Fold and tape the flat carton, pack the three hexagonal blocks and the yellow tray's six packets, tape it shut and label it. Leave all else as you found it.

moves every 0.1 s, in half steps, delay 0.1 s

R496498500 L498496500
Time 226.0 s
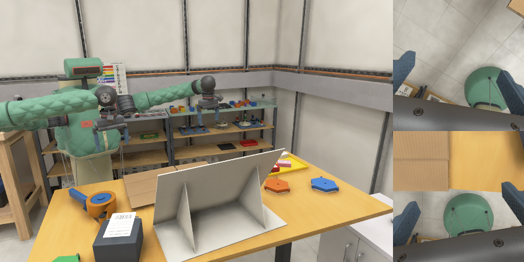C517 R408590507500600500419500441110e284551483 L514592601500600500419500441110e499556725

R496496500 L496494500
R498490500e512498499 L496490500e503492488
R498482500e512490499 L496482500e503484490
R498474502e510482499 L498474500e503474488
R496470502e510478499 L496466502e503470488
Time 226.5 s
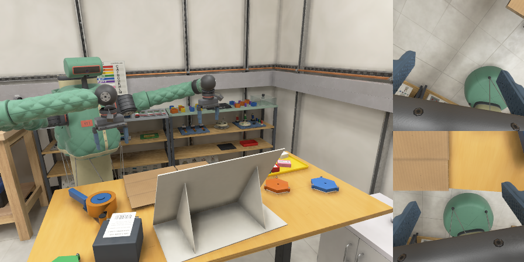C517 R408589507500600500419500441110e284549483 L514590601500600500419500441110e499554725

R496462500e510470499 L496460500e503462488
R496454500e510464499 L496454500e503456488
R498448500e512460501 L498446500e503452488
R498444500e512460501 L498444500e503454486
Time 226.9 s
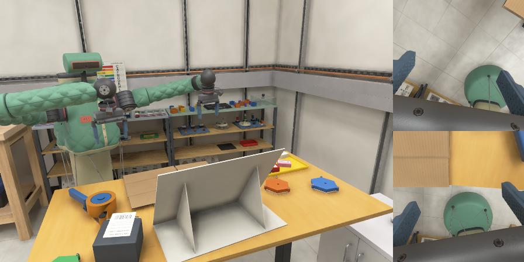C517 R408582507500600500419500441110e284542483 L514583601500600500419500441110e499547725

R498450500e512464501 L498450500e503458486
R496458502e512468499 L496458500e503462488
R496460502e512468499 L496456500e503460488
R498458500e510466499 L496456500e503458488
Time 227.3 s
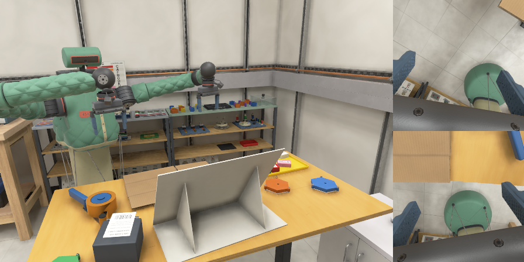C517 R408572507500600500419500441110e284533484 L514573601500600500419500441110e499539725

R498458500e512466499 L496458500e503458488
R496456500e512466499 L496458502e503458488
R496456502e510464499 L498456502e503458488
R496460500e510466499 L498458500e503460488
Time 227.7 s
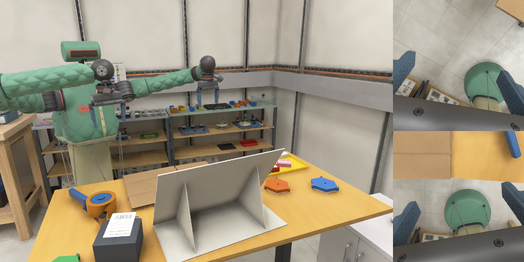C517 R408564507500600500419500441110e284525483 L514565601500600500419500441110e499530725

R498458500e512466499 L498456500e503458486
R498458500e512468499 L496456500e503458486
R496456502e512468499 L496456500e503458488
R496456502e512466499 L496456500e503458488
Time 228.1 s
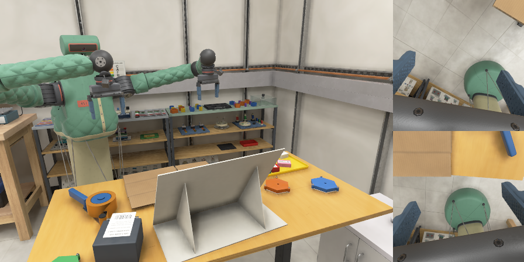C517 R408556507500600500419500441110e284517484 L514557601500600500419500441110e499522725

R496456500e512464499 L496454500e503456488
R496458500e512464499 L496454500e503458488
R496458500e512466499 L496456500e503458486
R498456500e512466499 L496456500e503458486
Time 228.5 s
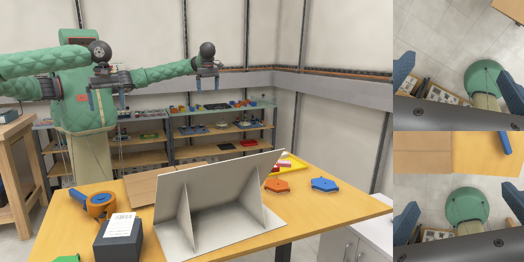C517 R408546507500600500419500441110e284506483 L514547601500600500419500441110e499512725

R498454500e512464499 L498454500e503456486
R496454500e512464499 L498454502e503456488
R496456502e512464499 L496456502e503456488
R496456502e512464499 L496456500e503456486
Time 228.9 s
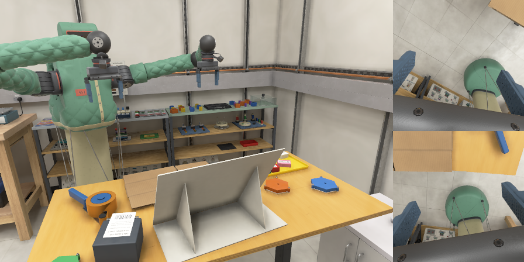C517 R408539507500600500419500441110e284500483 L514540601500600500419500441110e499505725

R496458500e512466499 L496456500e505458486
R496456500e512464499 L496454500e505456486
R498452500e514460499 L496450500e503452486
R496452500e514462501 L496452500e503452486
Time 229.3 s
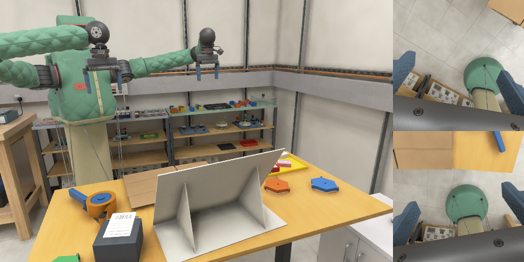C517 R408529507500600500419500441110e284489483 L514530601500600500419500441110e499494725

R496456500e512466501 L496454500e503456486
R496462500e512470499 L496460500e505462486
R496460500e514468499 L496458500e505460486
R498452500e514462499 L496452500e505454486
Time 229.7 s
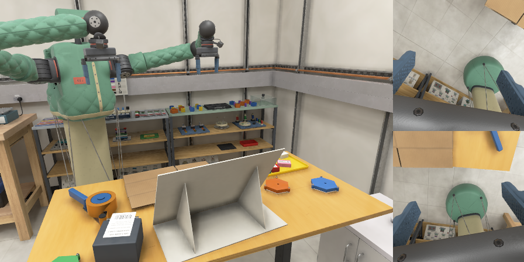C517 R408521507500600500419500441110e284483483 L514523601500600500419500441110e499488725

R496450502e514458501 L496450502e503450486
R496456502e514464499 L496456502e503454486
R496456502e514464499 L496454502e505456486
R496452500e514462499 L496450500e505452484
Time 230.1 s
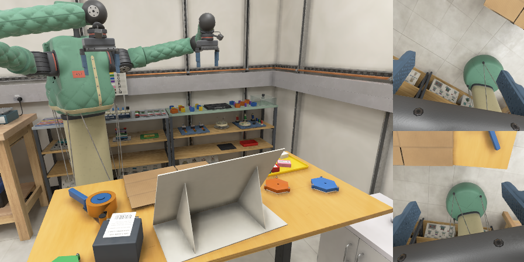C517 R408513507500600500419500441110e284474483 L514514601500600500419500441110e499479726

R496452500e514460499 L496452500e505450484
R496456500e512462499 L496456500e505452486
R496462500e514464499 L496462500e505454486
R496470500e514474499 L496468500e503462486
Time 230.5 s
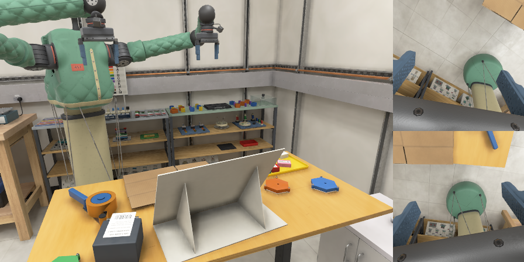C517 R408503507500600500419500441110e284464483 L514505601500600500419500441110e499470726

R496478500e514484501 L496476500e503474484
R496486500e514494501 L498482500e505486484
L498488500
hold
